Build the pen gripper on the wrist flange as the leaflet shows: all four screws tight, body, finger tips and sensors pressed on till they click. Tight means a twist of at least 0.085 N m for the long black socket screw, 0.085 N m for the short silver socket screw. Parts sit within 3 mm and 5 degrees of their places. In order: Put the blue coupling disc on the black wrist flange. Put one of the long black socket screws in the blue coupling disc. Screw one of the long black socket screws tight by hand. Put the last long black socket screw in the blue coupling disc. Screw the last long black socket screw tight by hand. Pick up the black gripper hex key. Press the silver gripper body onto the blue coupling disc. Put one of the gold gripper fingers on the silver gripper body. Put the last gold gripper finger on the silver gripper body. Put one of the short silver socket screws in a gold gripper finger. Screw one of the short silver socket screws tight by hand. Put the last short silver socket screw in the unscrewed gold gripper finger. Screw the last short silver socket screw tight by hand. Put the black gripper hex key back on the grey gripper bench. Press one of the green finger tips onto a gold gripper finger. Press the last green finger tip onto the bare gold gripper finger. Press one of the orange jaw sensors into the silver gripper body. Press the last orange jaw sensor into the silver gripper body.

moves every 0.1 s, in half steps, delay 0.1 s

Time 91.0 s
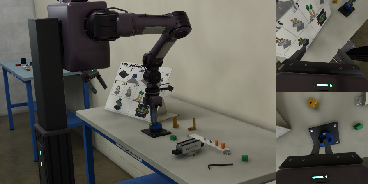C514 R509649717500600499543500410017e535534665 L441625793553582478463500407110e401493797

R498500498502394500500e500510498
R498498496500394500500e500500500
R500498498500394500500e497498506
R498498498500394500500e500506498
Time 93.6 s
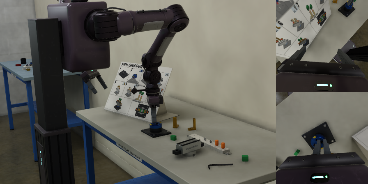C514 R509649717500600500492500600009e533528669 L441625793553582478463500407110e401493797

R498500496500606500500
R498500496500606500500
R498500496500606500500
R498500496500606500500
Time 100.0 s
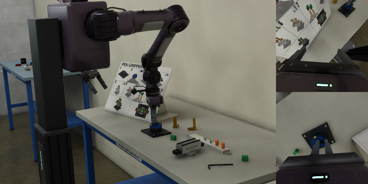C514 R509650717501600500488500599017e533528669 L441625793553582478463500407110e402493797

R498500498
hold
hold
hold
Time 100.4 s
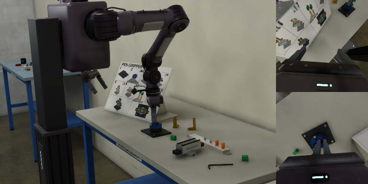C514 R509649717501600500489500599008e533528669 L441625793553582478463500407110e402493797

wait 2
R498502496500544502500
R498502496500590502500
R498502496500606500500
R498502496500606500500
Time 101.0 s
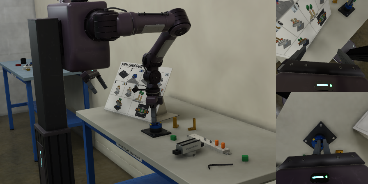C514 R509649717500600500531500595008e534531667 L442625793553582478463500407110e402493797

R498502496500606500500
R498502496500608500500
R498502496500608500500
R498502496500608500500
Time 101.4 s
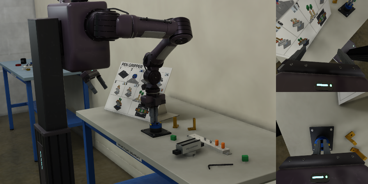C514 R509650717500600500590500543008e536539661 L441625793553582478463500407110e402493797

R498502496500608500500
R500502496500608500500
R500502496500608500500
R500502496500608500500e495528489
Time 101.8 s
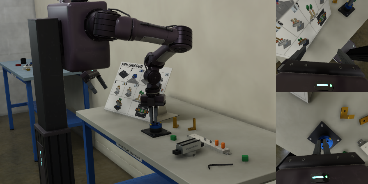C514 R509650717500600500593500463008e536547657 L441625793553582478463500407110e402493797

R500502496500608500500
R500502496500608500500
R500502496500606500500
R500502496500606500500e496512500
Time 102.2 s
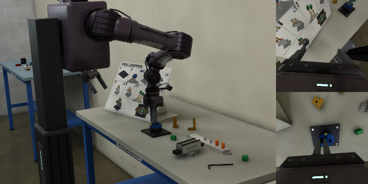C514 R509650717500600500537500407008e535553653 L441625793553582478463500407110e401493797

R500502496500608500500e499498506
R500502496498608500500e499498506
R500502496498608500500e498504504
R501502494500608500500e500500502
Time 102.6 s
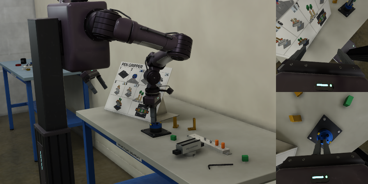C514 R509650717500600500468500405008e535555653 L441625793553582478463500407110e402493797

R501502494500608500500e500502500
R501502494500608500500e498502504
R501502494498606500500e498504502
R501502494498606500500e497502506
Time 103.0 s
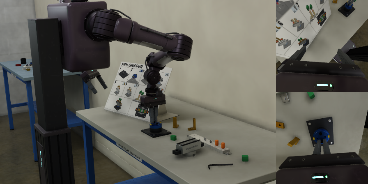C514 R509650718500600501405500469008e535555653 L442625793553582478463500407110e402493797

R501502494500608500500e498504502
R501502494500608500500e500500502
R499502494500608502500
R499502494500600502515e494518495
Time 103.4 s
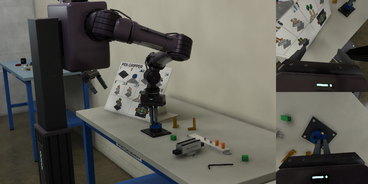C514 R509650717501600501408500538008e535555653 L441625793553582478463500407110e402493797

R499502494498562500509
R499502494498522500500
hold
R500498498502494500500
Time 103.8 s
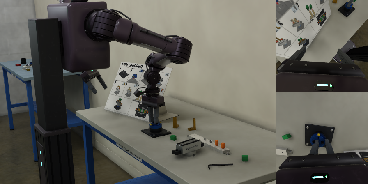C514 R509650717500600500436501577023e534558652 L442625793553582478463500407110e402493797

R500498498502454500500
R500498498500414500500
R498498500500398500500
R498496498500394500500e506466519
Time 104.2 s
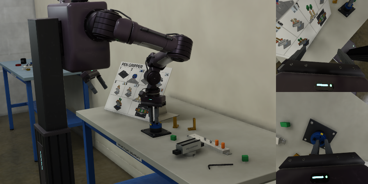C514 R509650717500600500409500542017e535556653 L442625793553582478463500407110e402493797

R498496498500394500500
R500496498500394500500
R498498498500394500500
R500498498502394500500e502466518
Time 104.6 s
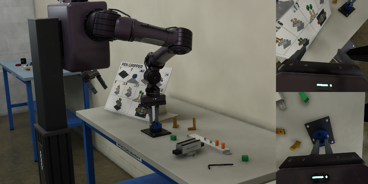C514 R509650717500600500404500473017e536549656 L441625793553582478463500407110e402493797

R500496498502394500500
R498496498500394500500
R498498498500394500500
R498498498500394500500e495462526
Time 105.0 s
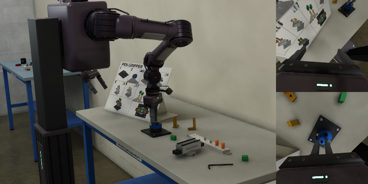C514 R509649717500600500463500407017e536542660 L442625793553582478463500407110e402493797

R498498496500394500500
R500498496500394500500
R500500496502394500500e494482516
R500500498502394500500e497494506
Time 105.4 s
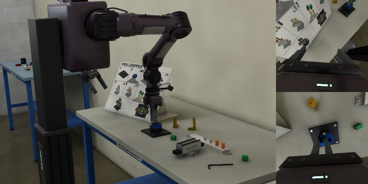C514 R509649717500600500543500410017e535534665 L441625793553582478463500407110e402493797

R500498498500394500500e497496506
R500498498500394500500e497500506
R498498498500394500500e498502504
R498498498500394500500e500502500
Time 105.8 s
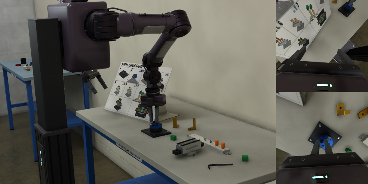C514 R509649717500600500591500460017e535533666 L441625793553582478463500407110e402493797

R498500498502394500500e500502502 Le494502499
R498500496500394500500e500500500
R500498498500394500500e498500504
R498500498500394500500e498502504
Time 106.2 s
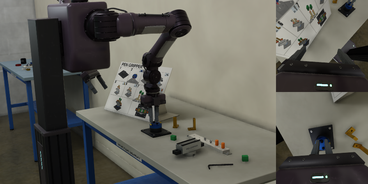C514 R509649717500600500588500548017e535532666 L441625793553582478463500407110e401493797

R500498498500394500500e498498504
R498500496500394500500e500500500
R498498498500394500500
R500498498500402500500
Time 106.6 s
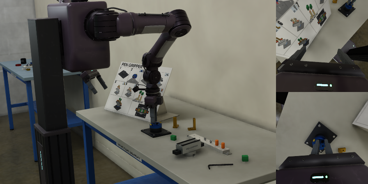C514 R509649717500600500535500594017e535532666 L441625793553582478463500407110e401493797

R500498498500440502500
R498500498500480502500
hold
R500498496500500500483
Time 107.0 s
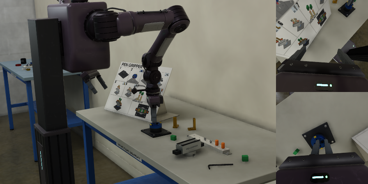C514 R509649717500600500488500599017e533528669 L441625793553582478463500407110e401493797

hold
hold
hold
hold
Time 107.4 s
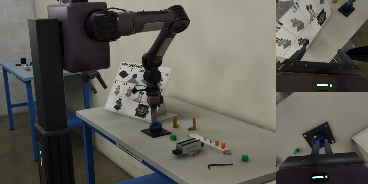C514 R509649717500600500488500599011e534528668 L442625793553582478463500407110e401493797

hold
hold
R498500496
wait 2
R498500496500546500500
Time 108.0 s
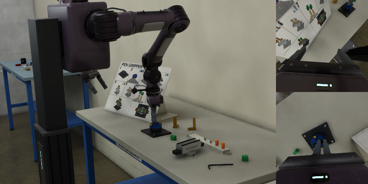C514 R509649717500600500488500599008e533528669 L441625793553582478463500407110e401493797

R498500496500592500500
R498500496500606500500
R500500496500608500500
R500500496500608500500
